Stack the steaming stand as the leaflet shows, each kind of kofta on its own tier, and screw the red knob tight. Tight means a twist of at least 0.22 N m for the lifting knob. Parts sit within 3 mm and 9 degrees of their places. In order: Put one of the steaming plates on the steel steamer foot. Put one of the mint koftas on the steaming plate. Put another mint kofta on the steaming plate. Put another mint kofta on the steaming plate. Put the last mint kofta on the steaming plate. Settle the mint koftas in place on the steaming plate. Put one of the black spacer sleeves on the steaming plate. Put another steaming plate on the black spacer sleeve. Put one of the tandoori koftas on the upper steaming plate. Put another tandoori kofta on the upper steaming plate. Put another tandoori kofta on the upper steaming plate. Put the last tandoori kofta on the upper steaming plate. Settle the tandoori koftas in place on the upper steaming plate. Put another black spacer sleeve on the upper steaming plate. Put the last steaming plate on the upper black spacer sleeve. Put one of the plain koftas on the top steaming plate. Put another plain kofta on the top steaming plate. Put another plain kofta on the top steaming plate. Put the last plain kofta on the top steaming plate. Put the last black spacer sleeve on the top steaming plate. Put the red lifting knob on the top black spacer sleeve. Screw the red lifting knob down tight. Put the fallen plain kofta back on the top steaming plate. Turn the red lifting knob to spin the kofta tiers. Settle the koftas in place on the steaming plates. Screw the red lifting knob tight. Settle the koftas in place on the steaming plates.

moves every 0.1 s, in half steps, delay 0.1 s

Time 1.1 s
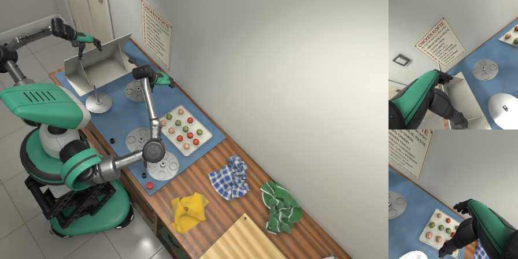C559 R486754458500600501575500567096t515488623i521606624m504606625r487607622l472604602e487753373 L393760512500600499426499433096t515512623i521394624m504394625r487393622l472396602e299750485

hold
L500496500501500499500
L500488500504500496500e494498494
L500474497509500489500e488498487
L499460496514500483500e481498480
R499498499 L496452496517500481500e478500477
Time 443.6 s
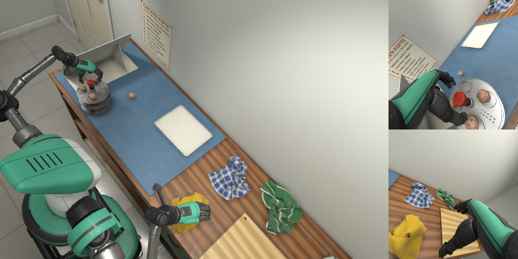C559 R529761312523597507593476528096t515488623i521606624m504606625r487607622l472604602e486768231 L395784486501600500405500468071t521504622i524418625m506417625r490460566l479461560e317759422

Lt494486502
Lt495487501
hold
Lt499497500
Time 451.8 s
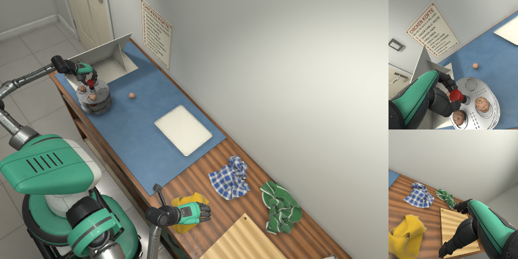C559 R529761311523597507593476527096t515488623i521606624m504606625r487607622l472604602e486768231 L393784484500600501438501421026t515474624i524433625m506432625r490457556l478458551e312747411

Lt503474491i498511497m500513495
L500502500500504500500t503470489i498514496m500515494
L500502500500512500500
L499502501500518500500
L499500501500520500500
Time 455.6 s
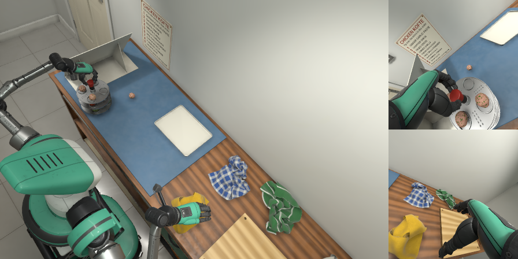C559 R529761311523597507593476527096t515488623i521606624m504606625r487607622l472604602e486768231 L393784484500600501425501434026t516474624i524433625m506432625r490457556l478458551e312751413

L500502500500484500500i499507498m500508497
L500502500500486500500t493483495
Lt494484495
hold
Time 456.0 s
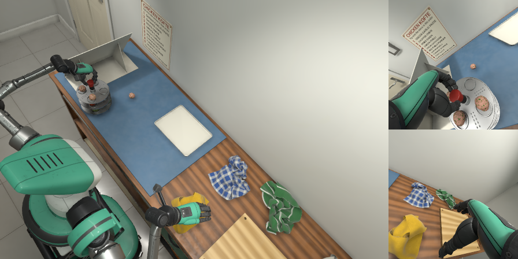C559 R529762311523597507593476527096t515488623i521606624m504606625r487607622l472604602e486768231 L393784483500600501434501425026t513474624i525434625m506431625r490457556l478458551e312747411

Lt496484495
Lt497484496i498506499
hold
L499500501499498501500
L499500501499492501500
L499502501500488500500
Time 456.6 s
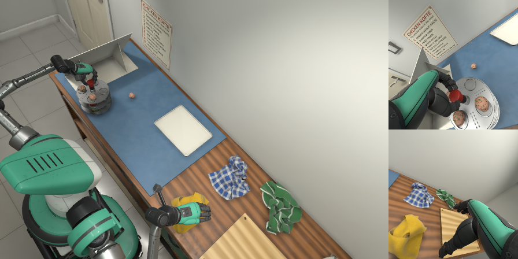C559 R529762311523597507593476528096t515488623i521606624m504606625r487607622l472604602e486768231 L393784483500600500435500424026t513474624i524433625m506431625r490457556l478458551e312747411

L499502501500488500500
L499500501500490500500t500492498i499503499m500505499
Lt501500500i500499500m500501500
Lt501501500m500499500
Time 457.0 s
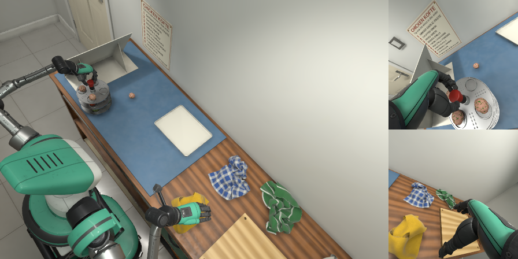C559 R529762311523597507593476527096t515488623i521606624m504606625r487607622l472604602e486768231 L393784483500600501441501419027t512474624i524434625m506431625r490457556l478458551e312745411

Lt501501500i500498500m500499500
Lt500502500i500498500m500498500
Lt500502500i500497500m500497500
Lt501509500i500491500m500491500r500502503l500501503
L500500500t502512500i500487500m500488500r500503504
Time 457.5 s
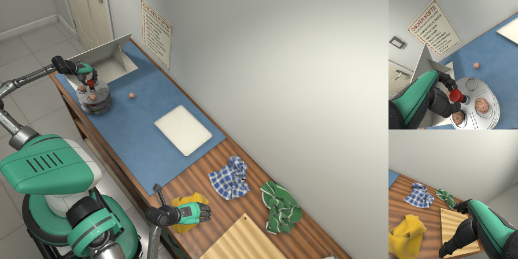C559 R529761311523597507593476528096t515488623i521606624m504606625r487607622l472604602e486768231 L393784484500600500441500419033t513477624i524430625m506428625r490457556l478458551e312745411

Lm500492500r500502506l501502506
Ll500501503
Ll500500503
Lr500500502l500500502
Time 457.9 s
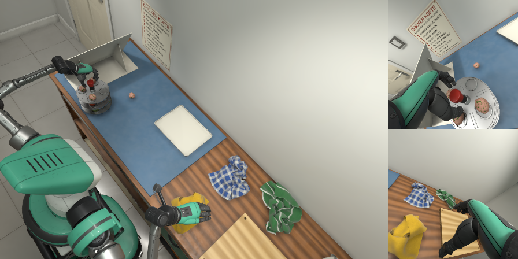C559 R529761311523597507593476528096t515488623i521606624m504606625r487607622l472604602e486768231 L393784484500600500441500419055t515488624i524418625m507418625r490460562l478460556e312745411

Lr500500502
Lr500500502
Lr500500502l501500501
Lr500500502
hold
L500496500l500501501
L500482500
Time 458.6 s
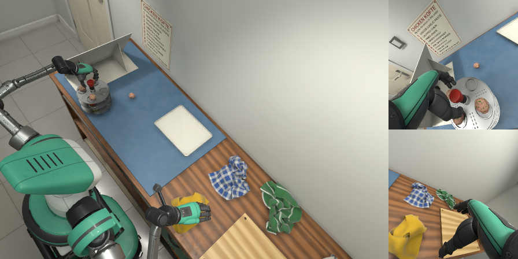C559 R529761311523597507593476528096t515488623i521606624m504606625r487607622l472604602e486768231 L393784484500600501441500419056t515489624i524417625m507418625r490460566l479460559e312745411

L500466500
L499458499
L499460499
L500474500
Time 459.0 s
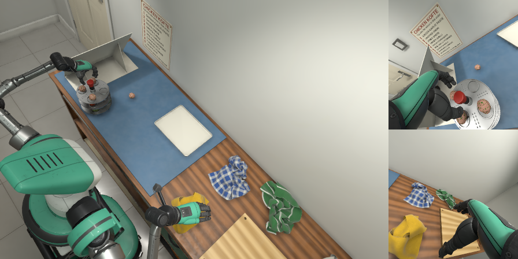C559 R529761311523597507593476528096t515488623i521606624m504606625r487607622l472604602e486768231 L393778484500600500441501419056t515489624i524417625m507418625r490460566l478461560e313745411

L500488500
hold
hold
Le498510504
Le497536517
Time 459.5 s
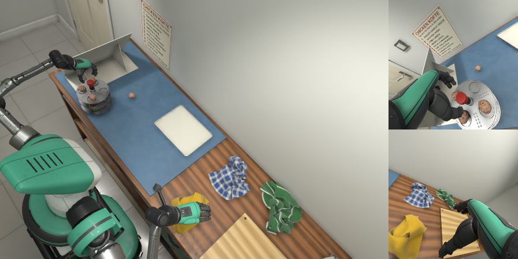C559 R529761311523597507593476528096t515488623i521606624m504606625r487607622l472604602e486768231 L393775484500600500441500419056t515489624i524417625m507418625r490460566l478461560e313745412

Le498558530
L499500501e501564533
Le505554528
Le508548526
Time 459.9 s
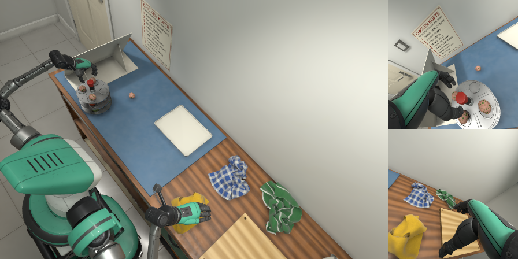C559 R529761311523597507593476528096t515488623i521606624m504606625r487607622l472604602e486769231 L393776484501600500441501419056t515489624i524417625m507418625r490460566l478461560e313754416

Le508544523
Le508540520
Le508534517
Le507528513
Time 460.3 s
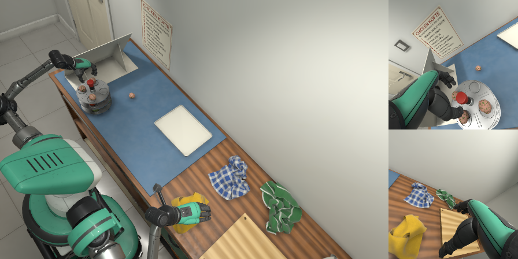C559 R529761311523597507593476528096t515488623i521606624m504606625r487607622l472604602e486768231 L393775484501600500441501419056t515489624i524417625m507418625r490460566l478461560e314763421

Le508522511
Le508520511
Le507520510
hold
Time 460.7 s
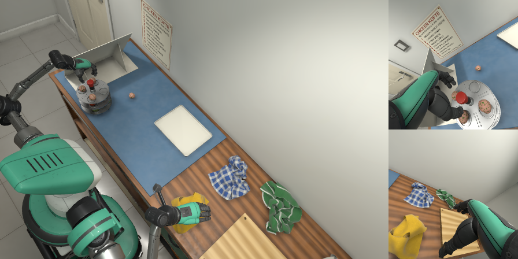C559 R529762311523597507593476528096t515488623i521606624m504606625r487607622l472604602e486769231 L393776483500600500441500419056t515489624i524417625m507418625r490460566l478461560e316768423

Le504514507
Le505516509
hold
Re501500499 Le507514507
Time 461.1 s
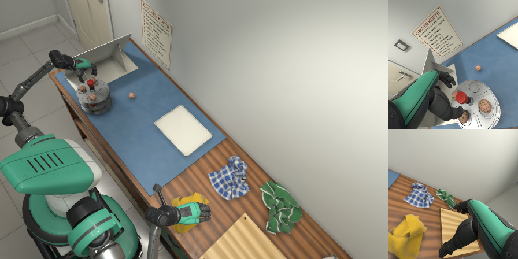C559 R529762311523597507593476527096t515488623i521606624m504606625r487607622l472604602e486769231 L393776483500600500441500419056t515489624i524417625m507418625r490460566l478461560e317771425

hold
Re501500499 Le507514507
hold
hold
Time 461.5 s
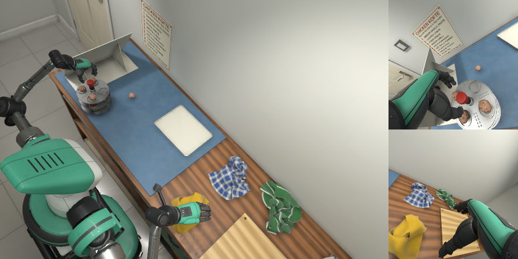C559 R529761311523597507593476527096t515488623i521606624m504606625r487607622l472604602e486769231 L393776484500600500441500419056t515489624i524417625m507418625r490460566l478461560e318773426

hold
L500500500
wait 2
L503480497
L509456492500502500500
